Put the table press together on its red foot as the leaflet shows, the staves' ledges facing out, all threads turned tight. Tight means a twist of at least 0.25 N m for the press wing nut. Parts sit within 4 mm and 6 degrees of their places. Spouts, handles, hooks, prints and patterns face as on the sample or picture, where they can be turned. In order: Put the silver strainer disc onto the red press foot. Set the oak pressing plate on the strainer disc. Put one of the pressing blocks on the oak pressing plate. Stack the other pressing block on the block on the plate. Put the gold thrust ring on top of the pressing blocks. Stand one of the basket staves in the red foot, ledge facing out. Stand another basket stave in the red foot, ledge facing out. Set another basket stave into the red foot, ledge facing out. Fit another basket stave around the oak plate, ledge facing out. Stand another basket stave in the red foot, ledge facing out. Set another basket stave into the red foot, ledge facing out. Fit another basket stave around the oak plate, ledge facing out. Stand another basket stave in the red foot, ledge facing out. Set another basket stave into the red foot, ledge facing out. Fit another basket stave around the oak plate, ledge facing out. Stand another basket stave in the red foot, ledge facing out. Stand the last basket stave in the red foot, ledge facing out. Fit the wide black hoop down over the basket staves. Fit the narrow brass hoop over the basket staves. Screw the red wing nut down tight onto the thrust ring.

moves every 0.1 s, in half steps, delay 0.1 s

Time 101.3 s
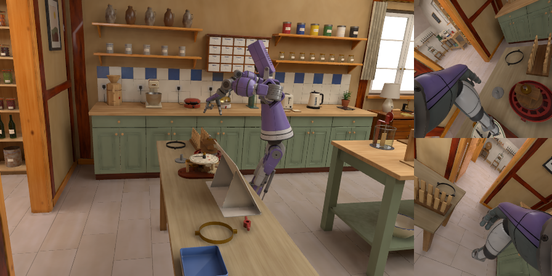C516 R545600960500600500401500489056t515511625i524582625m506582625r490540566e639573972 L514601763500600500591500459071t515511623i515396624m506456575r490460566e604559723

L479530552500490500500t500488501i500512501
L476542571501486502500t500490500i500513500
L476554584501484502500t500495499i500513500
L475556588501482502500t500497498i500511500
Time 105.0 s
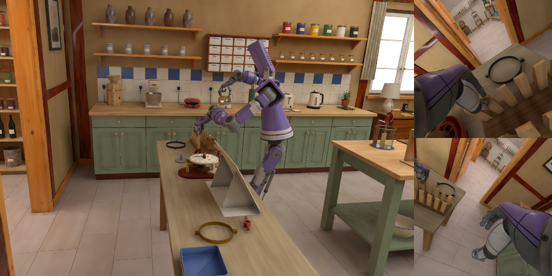C516 R545600960500600500401500489056t515511625i524582625m506582625r490540566e639573972 L490663853494600498596506526001t515465624i516442625m506457574r490460567e551625793

Lt500495500
Lt500496499i501504499r500500499
Lt501492497i502508497m500500497r500500497
Lt501488495i502513495
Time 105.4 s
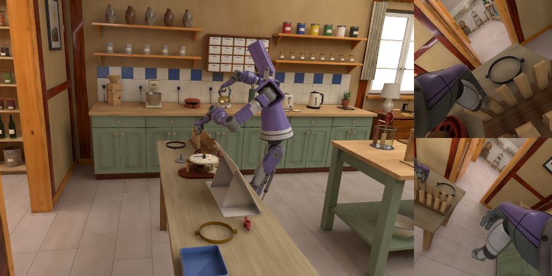C516 R545600960500600500401500489056t515511625i524582625m506582625r490540566e639573972 L490663853494600498596506526000t515464625i516443626m506456574r490460566e551625793

L500498500i502512495m500500497r500500497
L500482500t501487496i502513496m500500497r500500497
L498466501500502500500m500500497r500500497
L486468496500512500500m500500497r500500497
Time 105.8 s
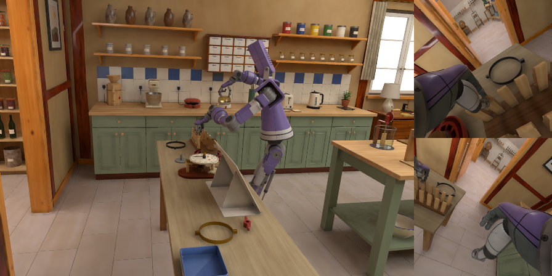C516 R545600960500600500401500489056t515511625i524582625m506582625r490540566e639573972 L490661853494600498596506526000t515463624i517444626m506456570r490460562e550625793

L473476491500522500500
L466484483500532500500m500500497r500499497e489476460
L467486478502536501500
L472486475502538501500
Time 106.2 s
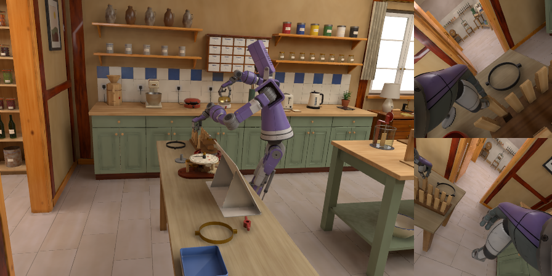C516 R545600960500600500401500489056t515511625i524582625m506582625r490540566e639573972 L485656851494600499599506509000t515463624i517444626m506456567r490459559e548621788

L478486473501540502500t502487496i501513495m500500497r500499498
L484486473501538502500
L490486472502538501500
L495484468502538501500i502512495m500499498r500499499
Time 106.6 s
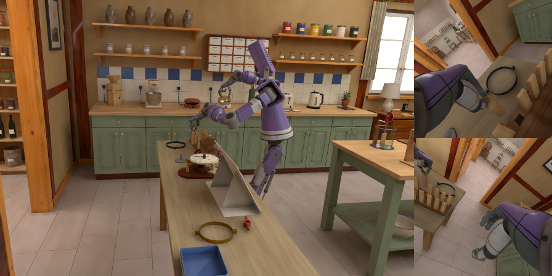C516 R545600960500600500401500489056t515511625i524582625m506582625r490540566e639573972 L481653846493600502598507481000t515463624i516445626m506456564r490458557e548617778

L501482466502538501500
L507482467502538499500
L511482466500540500500
L514480467500540500500
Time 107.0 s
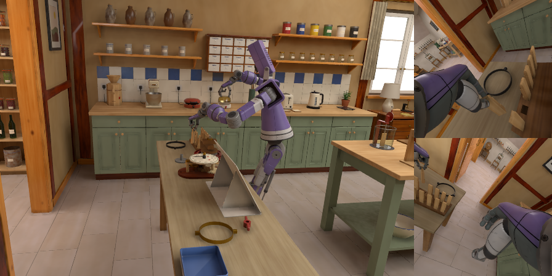C516 R545600960500600500401500489056t515511625i524582625m506582625r490540566e639573972 L481650839493600505589508454000t515463624i516444626m506455563r490457556e550612766

L518480468502538499500
L524478466502538499500e514468454
L528478467500538500500
L530476467500540500500
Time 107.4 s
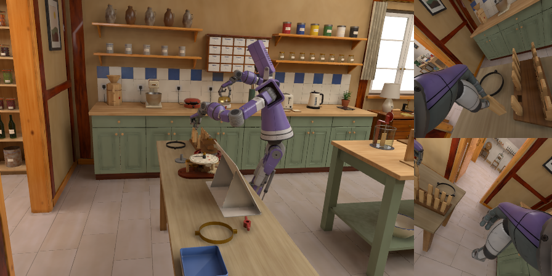C516 R545600960500600500401500489056t515511625i524582625m506582625r490540566e639573972 L485645832494600507572509432000t515463624i516444626m506455562r490457556e553607757

L532476468502540499500
L535472469502540499500
L537474471499538498500
L539472470498538499500
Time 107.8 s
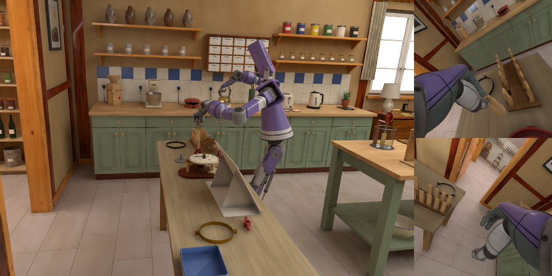C516 R545600960500600500401500489056t515511625i524582625m506582625r490540566e639573972 L493640826496600509550510414000t515463624i516444626m506455562r490457556e557602749

L542474472498540499500t503487496
L544474473500540500500
L544472473500540500500
L546472472498540499500
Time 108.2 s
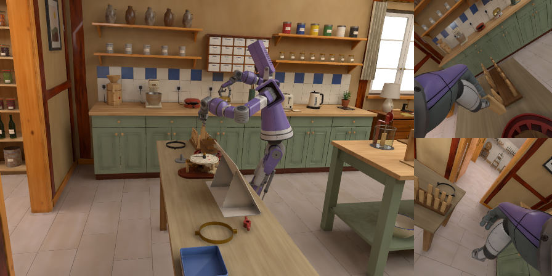C516 R545600960500600500401500489056t515511625i524582625m506582625r490540566e639573972 L502634819498600509524509403000t515463625i516444626m506455562r490457556e560598745

L545474477498540499500
L544476479498538499500
L544478479500538500500
L541484482500536500500
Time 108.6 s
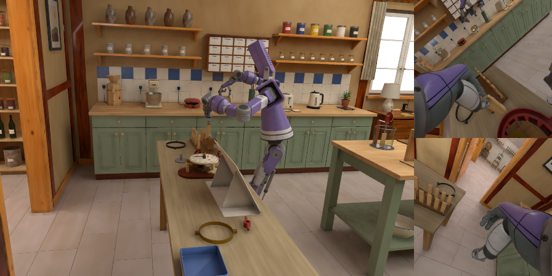C516 R545600960500600500401500489056t515511625i524582625m506582625r490540566e639573972 L511629815500600508496508400000t515463625i516444626m506455562r490457556e562596742

L535492486498534499500
L523496492498528499500
L510502497500520500500
L504504499500510500500
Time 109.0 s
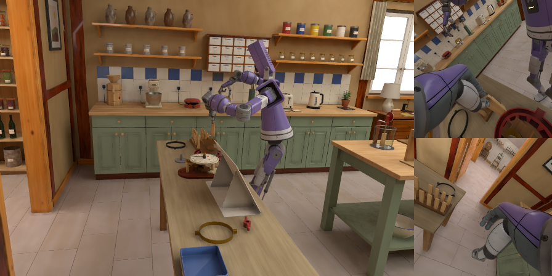C516 R545600960500600500401500489056t515511625i524582625m506582625r490540566e639573972 L517627812502600507474507404000t515463625i516444626m506455562r490457556e562595741

hold
hold
hold
L500516500
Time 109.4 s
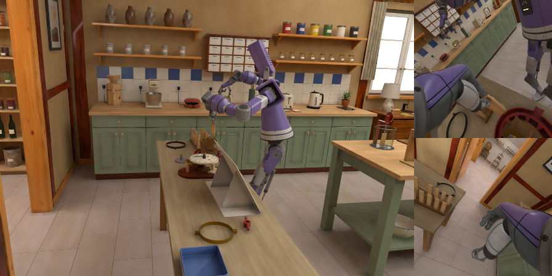C516 R545600960500600500401500489056t515511625i524582625m506582625r490540566e639573972 L518628812502600507471507404000t515463625i516444626m506455562r490457556e562595742

L500534500498500499500e504504499
L500558500
L498574499498498501500
L500588500
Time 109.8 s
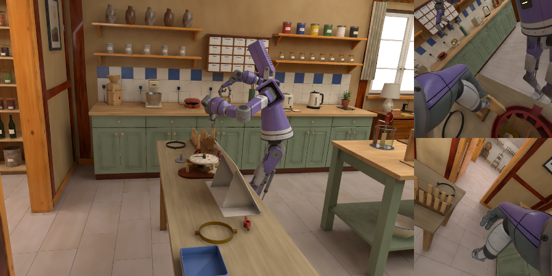C516 R545600960500600500401500489056t515511625i524582625m506582625r490540566e639573972 L518636812503600506471506404000t515463625i516444626m506455562r490457556e562597742

L500582500
L500566500
L500544500
L500522500
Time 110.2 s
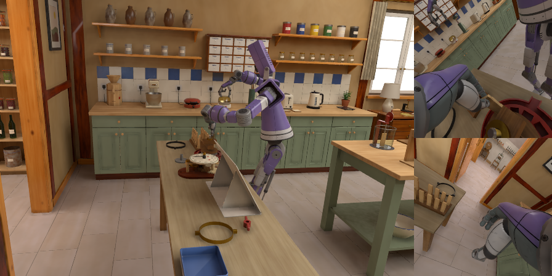C516 R545600960500600500401500489056t515511625i524582625m506582625r490540566e639573972 L518652812503600505472506404000t515463625i516444626m506455562r490457556e564603743

hold
L500500500
hold
hold
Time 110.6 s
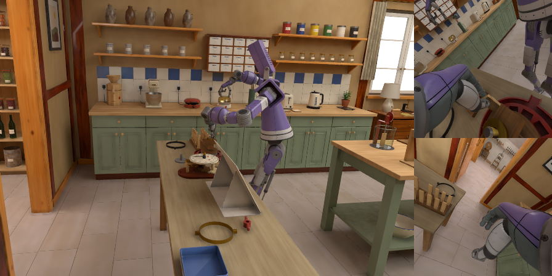C516 R545600960500600500401500489056t515511625i524582625m506582625r490540566e639573972 L518654812502600505472506404000t515463625i516444626m506455562r490457556e565604743

L498500501
L499504502
L499506502
L500506500
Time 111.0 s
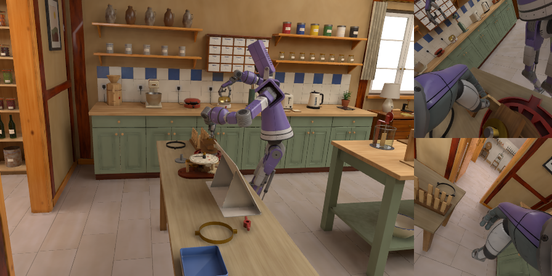C516 R545600960500600500401500489056t515511625i524582625m506582625r490540566e639573972 L518654812502600505472506404000t515463625i516444626m506455562r490457556e564604744

L499504498
L500504500
L500504500
L500504500
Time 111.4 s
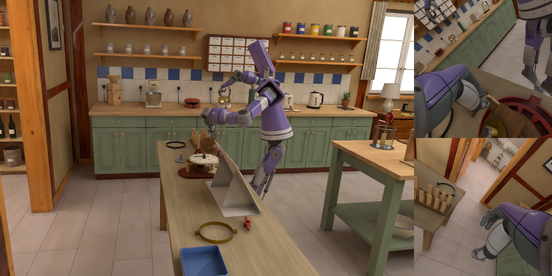C516 R545600960500600500401500489056t515511625i524582625m506582625r490540566e639573972 L518655812502600505472506404000t515463625i516444626m506455562r490457556e564604744

L500504500
L500506500
L500508500
L500510500
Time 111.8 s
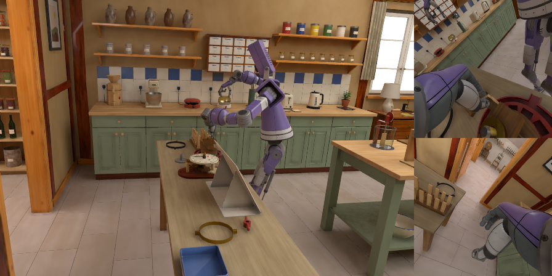C516 R545600960500600500401500489056t515511625i524582625m506582625r490540566e639573972 L517656812502600505472506404000t515463625i516444626m506455562r490457556e564605744

L500510500
L500510500
L500506500
hold
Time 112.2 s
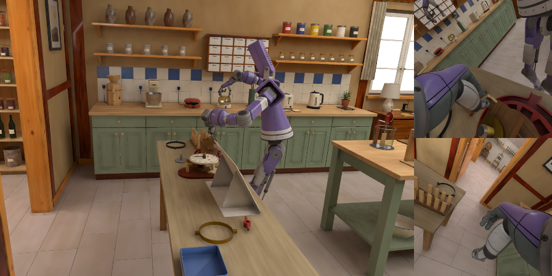C516 R545600960500600500401500489056t515511625i524582625m506582625r490540566e639573972 L517658812502600505472506404000t515463625i516444626m506455562r490457556e565606744

hold
Lt501493498i501506498
L500500500t500501500i500501500
L500498500i500499500
Lt500502500i500499500
L500498500t500502500i500498500
L500494500t500502500i499497500
L500482500t500506500i499493500m500501504r500501504
L499472502t500505500r500502506
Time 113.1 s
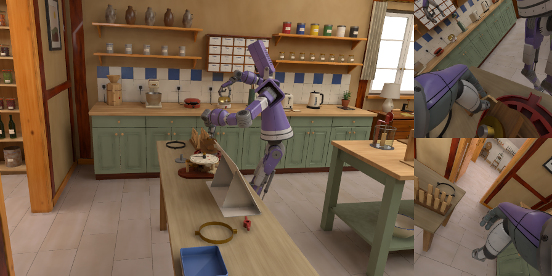C516 R545600960500600500401500489056t515511625i524582625m506582625r490540566e639573972 L518658812502600505472506404003t515466625i516442626m506455562r490457556e565605744

L489474512500490500500t500503500m500501508r500502508
L479480521500478500500m500500505e492490500
L473486530500470500500m500500504r500501504
L469486536500464500500m500500502
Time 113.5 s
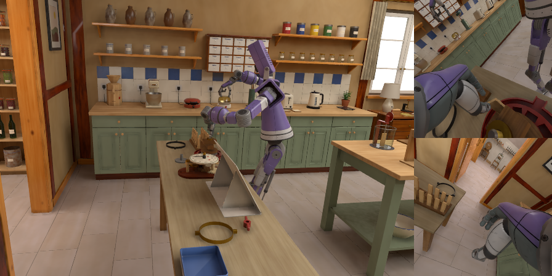C516 R545600960500600500401500489056t515511625i524582625m506582625r490540566e639573972 L515653814502600505479506402010t515471625i515435626m507456570r490459564e564604744

L468486542500462500500m500500502
L471488544500460500500m500500502r500500501
L473488545500462500500m500500502
L473486545501462502500
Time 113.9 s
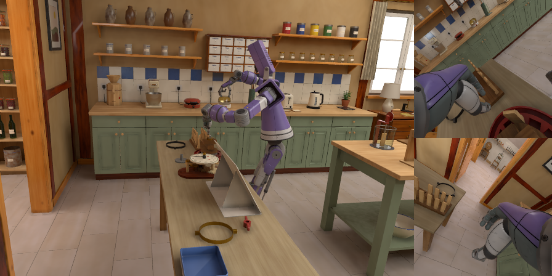C516 R545600960500600500401500489056t515511625i524582625m506582625r490540566e639573972 L509650822501600505506505400010t515471625i515435626m507456572r490460565e561604746

L475488544501462502500m500500502
L478490546500462500500
L478490546500462500500
L476490546500460500500
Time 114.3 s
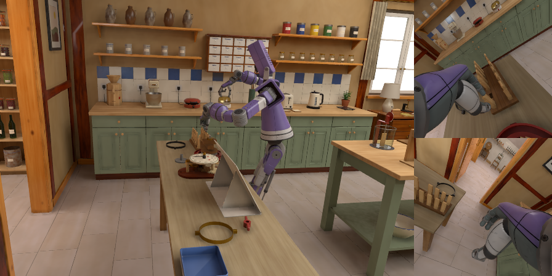C516 R545600960500600500401500489056t515511625i524582625m506582625r490540566e639573972 L504648832499600505533505406010t515471625i515435626m507456574r490460566e558605750

L478492546500460500500
L480492547501462502500
L480494545501462502500
L480496545500462500500
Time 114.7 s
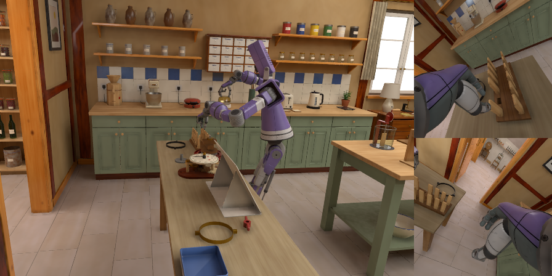C516 R545600960500600500401500489056t515511625i524582625m506582625r490540566e639573972 L499646841498600505558505418010t515471625i515435626m507456574r490460566e553607757

L480498545500460500500
L481498545500460500500
L481500545500462500500e478510556
L481500545498462501500
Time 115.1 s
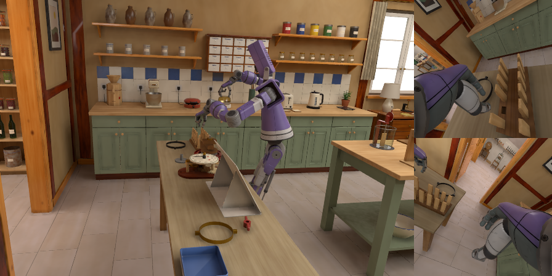C516 R545600960500600500401500489056t515511625i524582625m506582625r490540566e639573972 L495645851496600504578505438010t515471625i515435626m507456574r490460566e549611768

L483502542499462502500
L485506542501462502500
L485508542500462500500
L484510540498462501500
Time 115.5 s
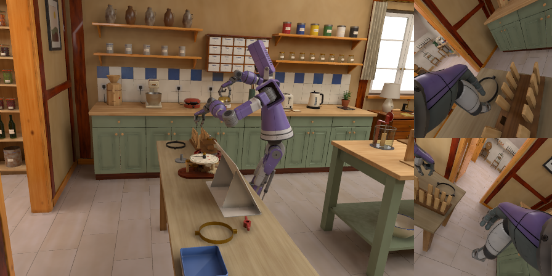C516 R545601960500600500401500489056t515511625i524582625m506582625r490540566e639573972 L491646860495600503592506462010t515471625i515435626m507456574r490460566e545613781

L484512540499462502500
L486514539501462502500
L486518537500462500500
L486522533498462501500
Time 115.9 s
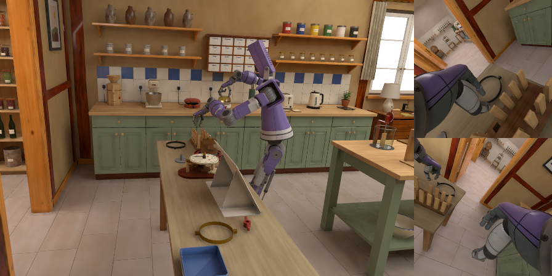C516 R545600960500600500401500489056t515511625i524582625m506582625r490540566e639573972 L487648868494600501599506489010t515471625i515435626m507456574r490460566e543615796

L488528530498462501500
L491532526501464502500
L495538518501470502500
L498544509498478501500e507504533
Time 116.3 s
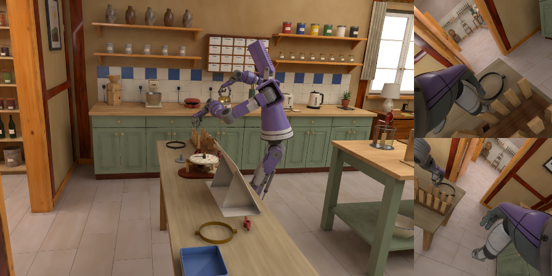C516 R545600960500600500401500489056t515511625i524582625m506582625r490540566e639573972 L485653875494600499599506516010t515471625i515435626m507456574r490460566e545616811

L499544502498490501500
L498540501
L500524500
hold
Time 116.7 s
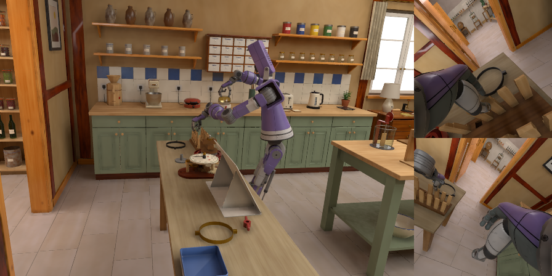C516 R545600960500600500401500489056t515511625i524582625m506582625r490540566e639573972 L484662876494600498596506526010t515471625i515435626m507456574r490460566e546617816

hold
L500502500502500499500
L500504500
hold
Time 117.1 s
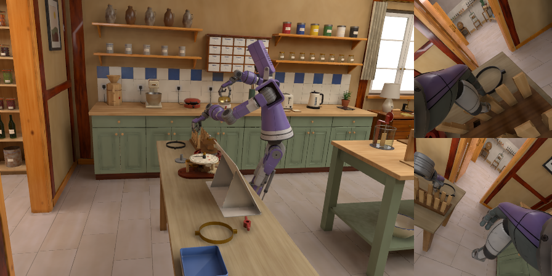C516 R545600960500600500401500489056t515511625i524582625m506582625r490540566e639573972 L485664876494600498597506526010t515471625i515435626m507456574r490460566e547618816

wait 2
L500498500
L500496500
L500496500500498500500
hold
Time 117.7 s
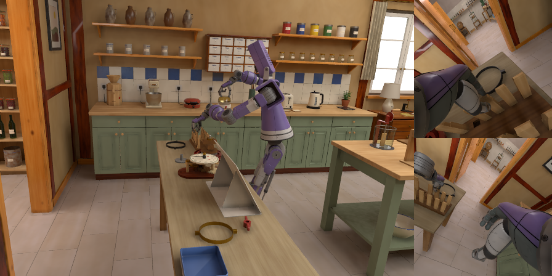C516 R545600960500600500401500489056t515511625i524582625m506582625r490540566e639573972 L485663876494600499596506526010t515471625i515435626m507456574r490460566e547618815

hold
Lt500496500i501505500
Lt500494500i501507500
Lt500494500i501507500
Lt500494500i501507500
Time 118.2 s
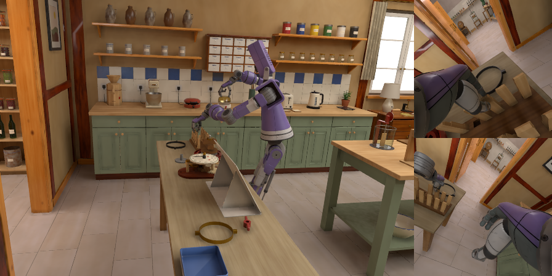C516 R545600960500600500401500489056t515511625i524582625m506582625r490540566e639573972 L485663876494600498596506526005t515468625i516439626m507456574r490460566e547618816

Lt500494500i501507500
Lt500498499i500504499
Lt501494498i501507497m500500499r500500499
Lt501490496i501511496m500500497r500500497
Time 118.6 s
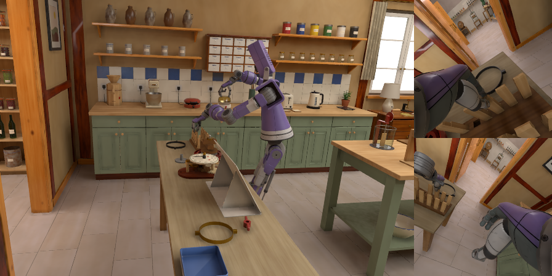C516 R545600960500600500401500489056t515511625i524582625m506582625r490540566e639573972 L485663876494600499596506526000t515464625i516444627m507456574r490460566e547618816

L500498500t501486495i502513495
L500484500m500500497r500500497
L499468498501502502500i502514495m500500497r500500497
L491464496501510502500m500500497
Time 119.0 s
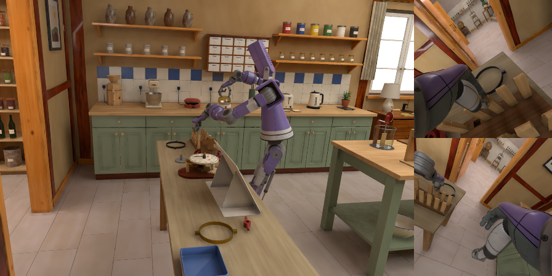C516 R545601960500600500401500489056t515511625i524582625m506582625r490540566e639573972 L485662876494600499596506526000t515463624i516445626m507456571r490460563e546618816

L481468491500520500500m500500497r500500497
L473470487499528498500
L468468484500534500500t502487496m500500497r500499497
L465466481500538500500
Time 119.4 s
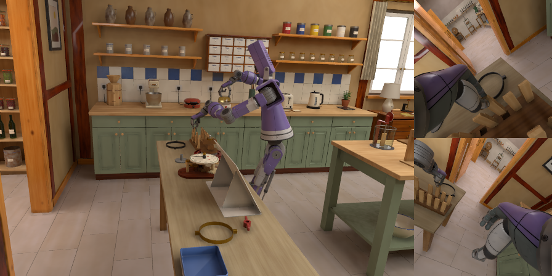C516 R545600960500600500401500489056t515511625i524582625m506582625r490540566e639573972 L481655874494600499599506514000t515463624i516445626m507456568r490460560e544615811

L466464476500538500500
L471458471500536500500m500500497r500499498e484472451
L476456467500536500500e485472446
L483456461500538500500e489474441
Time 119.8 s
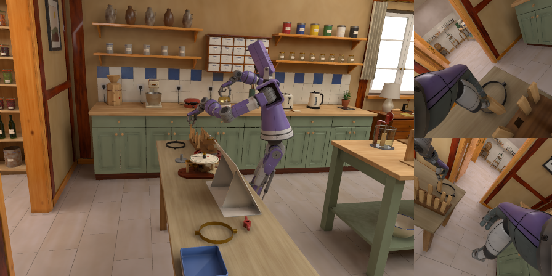C516 R545600960500600500401500489056t515511625i524582625m506582625r490540566e639573972 L475648870494600501599506487000t515464624i516445626m507456565r490459557e541611801

L491460455500538500500i502513495m500499499r500498499
L502454448500536500500
L512458440500536500500
L524464437502536499500
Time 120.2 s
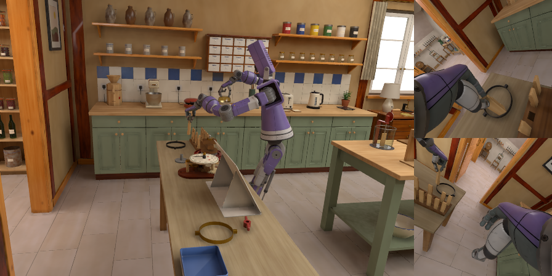C516 R545600960500600500401500489056t515511625i524582625m506582625r490540566e639573972 L473638860494600502592506461000t515464624i516445626m507455563r490457556e539606788

L531466435501536498500
L541470430499538498500
L548474428499538498500
L554480427499536498500
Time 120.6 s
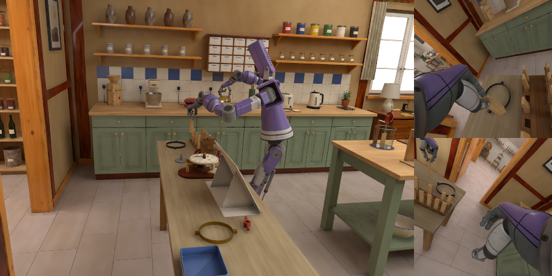C516 R545600960500600500401500489056t515511625i524582625m506582625r490540566e639573972 L479631847494600504578507438000t515464624i516445626m507455563r490456555e543603772

L557482428499536498500
L561486429499536498500
L563488428501538498500
L563494430501538498500
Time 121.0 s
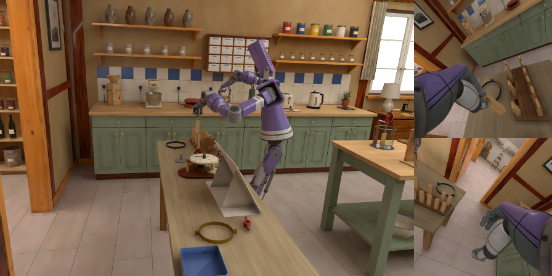C516 R545600960500600500401500489056t515511625i524582625m506582625r490540566e639573972 L491627832495600505559507420000t515464624i516445626m507455563r490456555e552601755

L562498433499536498500
L560504439499534498500
L554508447499532498500e544478456
L539510462499526498500
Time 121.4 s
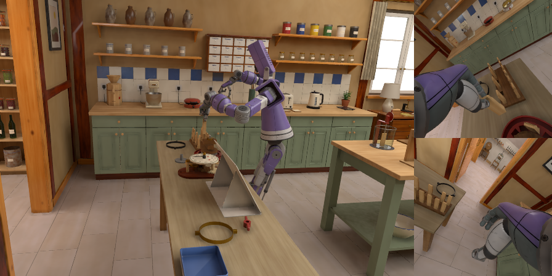C516 R545600960500600500401500489056t515511625i524582625m506582625r490540566e639573972 L504626818496600506536507407000t515464624i516445626m507455563r490456555e562598742

L523512477499518498500
L508508492501510498500
L503504497499504498500
hold
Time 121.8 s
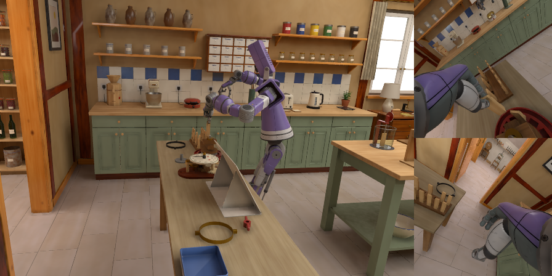C516 R545600960500600500401500489056t515511625i524582625m506582625r490540566e639573972 L509627812498600507522507403000t515464624i516445626m507455563r490456555e567595738

hold
L499516498499498498500
L498536499
L498560499500496500500
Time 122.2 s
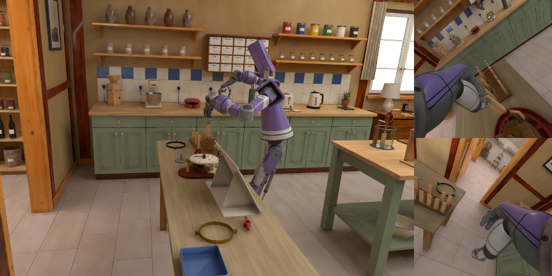C516 R545600960500600500401500489056t515511625i524582625m506582625r490540566e639573972 L510629812499600506523506403000t515464624i516445626m507455563r490456555e567596738

L499574498500494500500
L501586498
L500584500
L501566502
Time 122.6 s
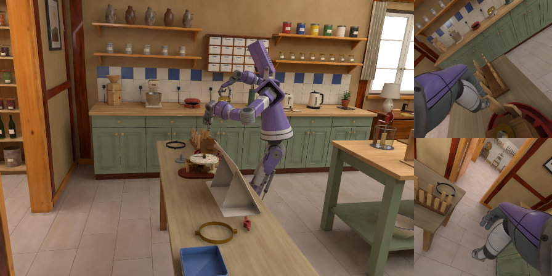C516 R545600960500600500401500489056t515511625i524582625m506582625r490540566e639573972 L509643812499600506526506404000t515464624i516445626m507455563r490456555e569600738

L501546502
L500524500
L500508500
hold
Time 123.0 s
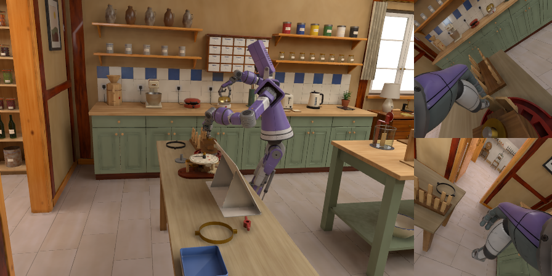C516 R545600960500600500401500489056t515511625i524582625m506582625r490540566e639573972 L509654812499600506526506404000t515464624i516445626m507455563r490456555e570604739

hold
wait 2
L499500502
hold
hold
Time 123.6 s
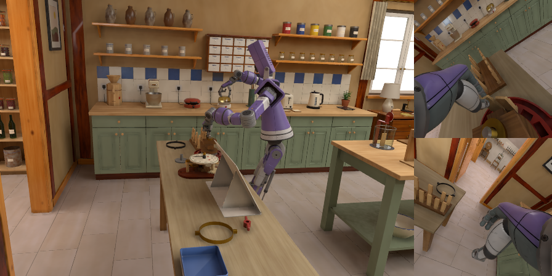C516 R545600960500600500401500489056t515511625i524582625m506582625r490540566e639573972 L509654812499600506526506404000t515464624i516445626m507455563r490456555e570604739

L501502502
L501504502
L500506500
L499506498
